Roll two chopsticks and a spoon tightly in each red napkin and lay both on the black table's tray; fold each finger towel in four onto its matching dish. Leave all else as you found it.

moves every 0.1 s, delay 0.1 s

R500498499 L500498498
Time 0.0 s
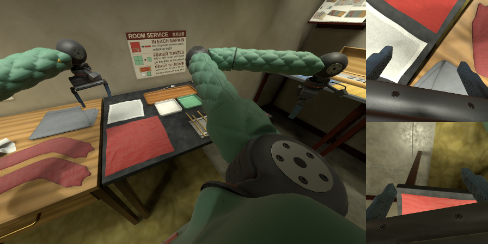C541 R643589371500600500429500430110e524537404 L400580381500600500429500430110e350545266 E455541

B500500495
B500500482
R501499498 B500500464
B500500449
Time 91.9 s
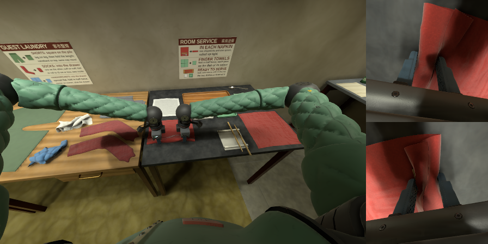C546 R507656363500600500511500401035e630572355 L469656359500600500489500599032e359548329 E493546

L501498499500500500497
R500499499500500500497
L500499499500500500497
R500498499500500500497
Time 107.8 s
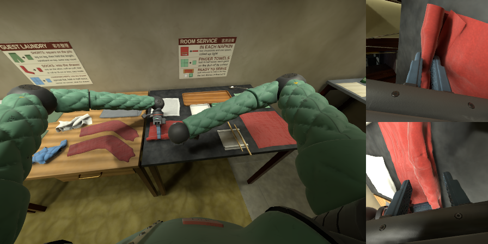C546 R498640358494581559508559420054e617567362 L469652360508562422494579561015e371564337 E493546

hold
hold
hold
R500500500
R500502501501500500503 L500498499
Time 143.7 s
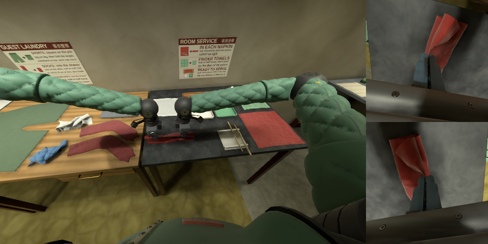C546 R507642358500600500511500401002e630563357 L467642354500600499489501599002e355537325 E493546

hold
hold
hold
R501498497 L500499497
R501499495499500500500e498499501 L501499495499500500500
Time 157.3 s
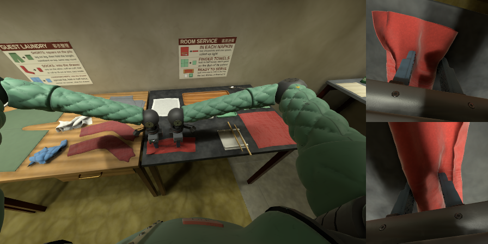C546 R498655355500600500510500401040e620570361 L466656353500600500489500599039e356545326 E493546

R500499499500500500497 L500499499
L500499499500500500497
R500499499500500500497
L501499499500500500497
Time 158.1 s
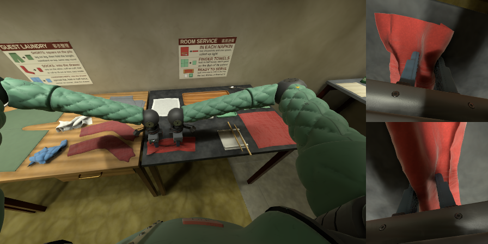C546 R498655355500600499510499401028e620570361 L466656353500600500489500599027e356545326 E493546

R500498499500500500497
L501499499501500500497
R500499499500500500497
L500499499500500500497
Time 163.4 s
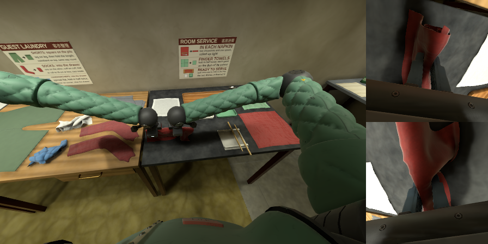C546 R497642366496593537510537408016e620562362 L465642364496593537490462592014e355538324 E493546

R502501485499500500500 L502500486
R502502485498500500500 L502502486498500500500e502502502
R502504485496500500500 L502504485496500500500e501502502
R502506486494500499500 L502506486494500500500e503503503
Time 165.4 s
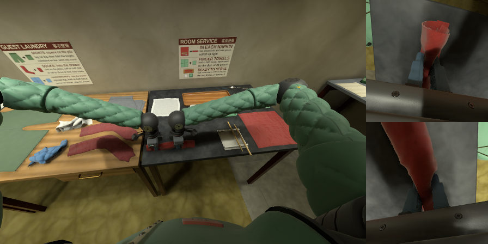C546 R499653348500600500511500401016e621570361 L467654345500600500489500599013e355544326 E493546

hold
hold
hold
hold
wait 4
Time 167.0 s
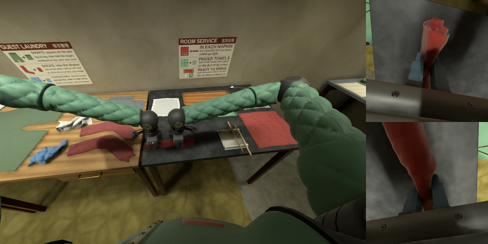C546 R499649349500600503510503401016e621568360 L467649347500600503489497599012e355542325 E493546

R498471514505499501500 L499471514505500501500e500482498
R498475521505500500500 L498475522505500500500e501486498
R497482526504500500500 L498482528504500500500e502492500
R496489531503500500500 L497488531504500500500e504495502
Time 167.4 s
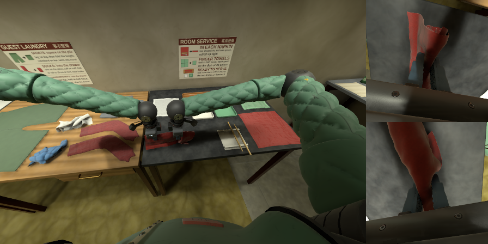C546 R498639356499600510510510401016e621562361 L466639354499599510490490599012e354535324 E493546

R497493533503500501500 L497492532503500501500e504498504
R497494533504500501500 L497494533503500501500e507499506
R497493532504499500500 L497494532504500500500e506500505
R497493531503499500500 L497493532504500500500
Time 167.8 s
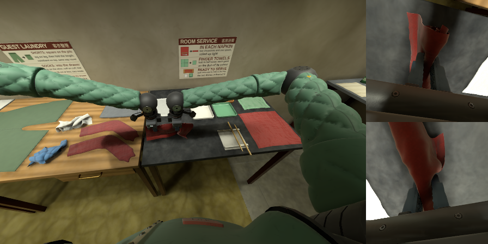C546 R496636370498599514510514402016e621559361 L465637368498599514490486598012e356532324 E493546

R497493532503500500500 L497493533504500500500
R497494532504500501500 L497494532504500500500
R496494532504500501500e493497503 L497494532504500500500e508502507
R496494532503500500500e492496504 L497494532504500501500e509500508
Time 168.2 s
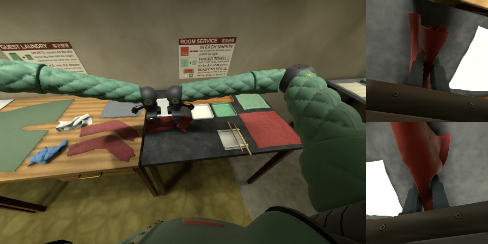C546 R495634383498598518510518402016e620557362 L463635381498598519490481598012e357532325 E493546

R496494532503500500500e491498504 L497493532504500501500e509501508
R497495531504499500500e492501503 L497494531503500500500e511504509
R497493532504499501500e492500503 L497493532503500500500e509503508
R497493532504500501500 L497493533504500500500e512504510
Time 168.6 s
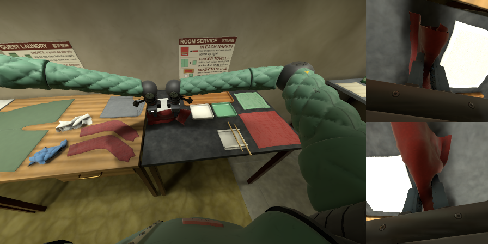C546 R493633397498597523511523403016e617555363 L462633395498597523490477597012e360531327 E493546

R497494531503500501500 L497493532504500500500e512504510
R496493532503500500500 L497493533504500500500
R496493532504500500500 L497493532504500500500
R496494528 L498494528503500501500
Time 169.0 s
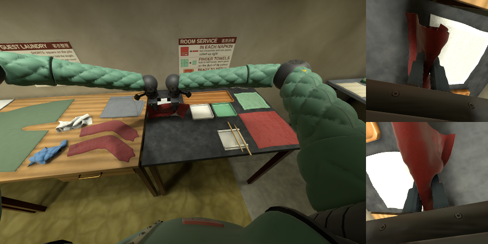C546 R492631411497596526510526404016e614554364 L460631409497596528490472596012e362531329 E493546

R498494524503499501500 L498494525503500501500
R498495519 L499495519
R499496512502500500500 L499497512502500500500e509503507
R499497505 L500498505e506504505
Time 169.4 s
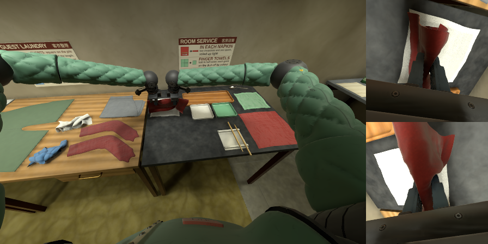C546 R491629420496595529510530405016e612554365 L460629418496595530491469595012e365531331 E493546

Le506504505
hold
R500499499
hold
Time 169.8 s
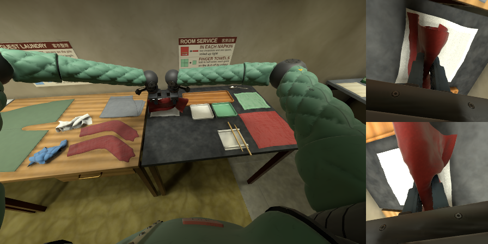C546 R491629421497595530510531405016e611553365 L459629419496595531491468594012e366530332 E493546

hold
hold
hold
B500499500
B500498500
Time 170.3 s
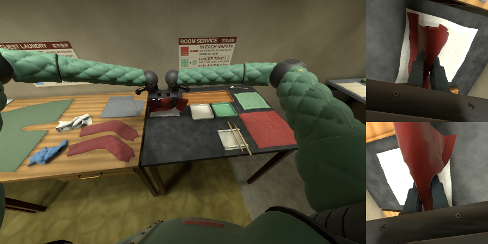C546 R491629421497595530510531405016e611554365 L459629419496595531491468594012e366530332 E493546

B500497500
R501498499 B500496500
B500495500
B500494500
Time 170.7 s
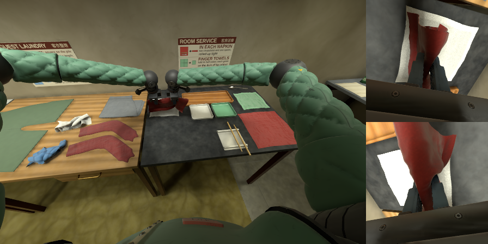C546 R491629421497595530510531405016e611554365 L460629419497595531491468594012e366530332 E493546

B500493500
B500493500
B500492500
B500491500
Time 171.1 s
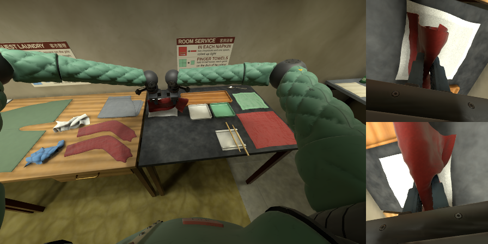C546 R491629421497595530510531405016e611554365 L459629419497595531491468594012e366530332 E493546

B500491500
B500490500
B499490500
B499489500
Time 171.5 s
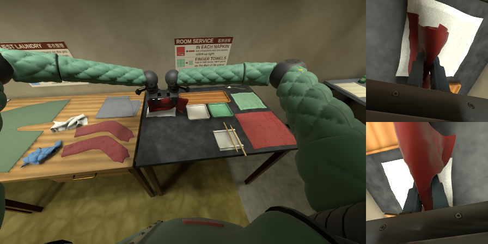C546 R491629421497595530510531405016e611554365 L460629419497595531491468594012e366530332 E493546

B500489500
B500489500
B500489500
B500488499
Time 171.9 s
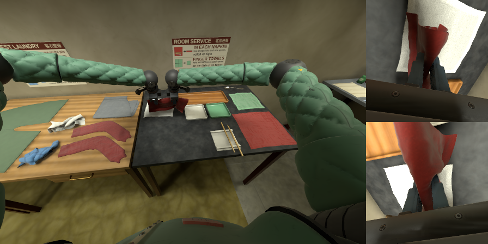C546 R491629421497595530510531405016e610554365 L459629419497595531491468594012e365530332 E493546

B500488500
L501498499 B500488500
B500489500
B500490500
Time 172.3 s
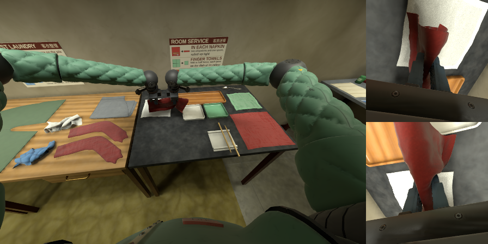C546 R491629421497595530510531405016e610554365 L459629419496595531491468594012e365530331 E493546

B499490500
B500490500
B500490500
B500490500
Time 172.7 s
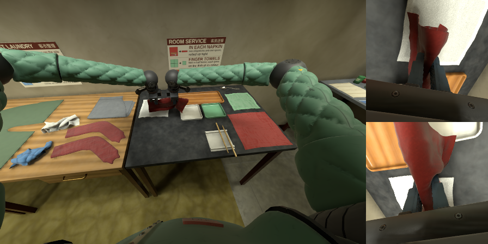C546 R491629421497595530510531405016e611554365 L460629419497595531491468594012e366530332 E493546

B499491500
B500492500
B500493500
B500494500
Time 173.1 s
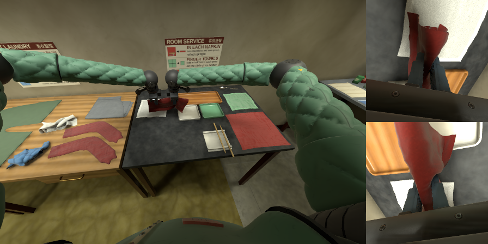C546 R491629421497595530510531405016e610554365 L459629419496595531491468594012e366530332 E493546

B500495500
B500496500
B500497500
L500498499 B500498500
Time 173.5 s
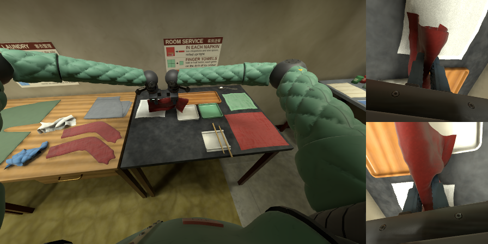C546 R491629421497595530510531405016e611554365 L459629419496595531491468594012e366530332 E493546

B500498500
hold
hold
hold
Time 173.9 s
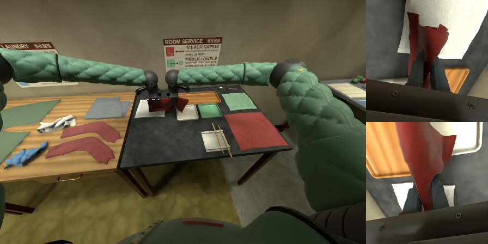C546 R491629421497595530510531405016e611554365 L459629419496595531491468594012e366530332 E493546

B500498500
B500497500
B500497500
B500496500
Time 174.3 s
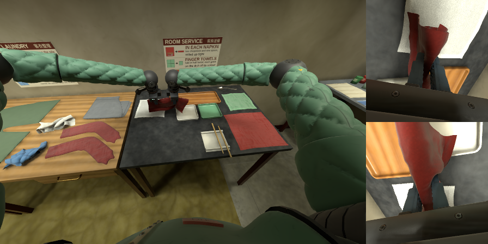C546 R491629421497595530510531405016e611554365 L460629419497595531491468594012e366530332 E493546

B500495500
B500495500
B500494500
B500493500
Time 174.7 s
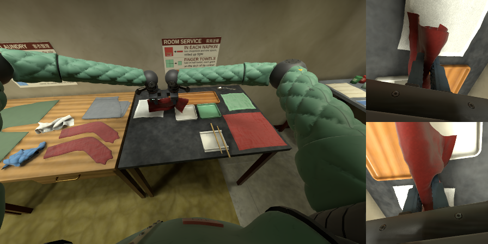C546 R491629421497595530510531405016e611554365 L459629419497595531491468594012e366530332 E493546

B500493500
B500493499
B500492500
B499491500
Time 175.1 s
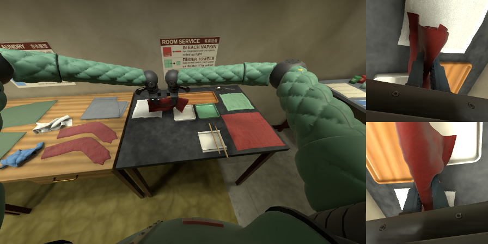C546 R491629421497595530510531405016e611554365 L459629419497595531491468594012e366530331 E493546

B499490500
B500491500
B500490500
B500489500
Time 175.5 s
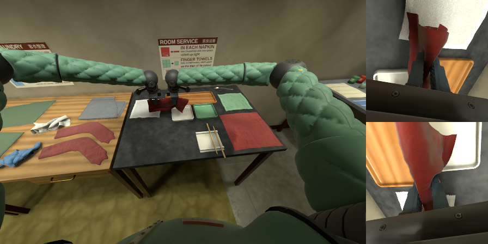C546 R491629421497595530510531405016e610554365 L459629420496595531491468594012e366530332 E493546

B500489500
B500490500
B500489500
B500488500
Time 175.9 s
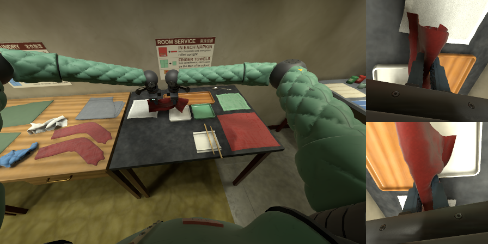C546 R491629421497595530510531405016e610554365 L459629419496595531491468594012e365530331 E493546

B500488500
B500489500
B500489500
B499489500
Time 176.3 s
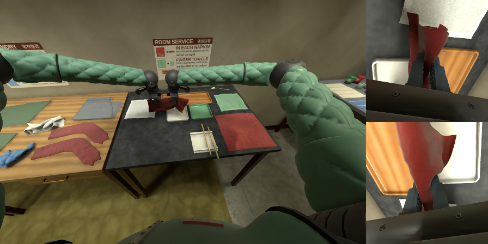C546 R491629421497595530510531405016e610554365 L459629419496595531491468594012e365530332 E493546

B499488500
B500488500
B500489500
B500489499
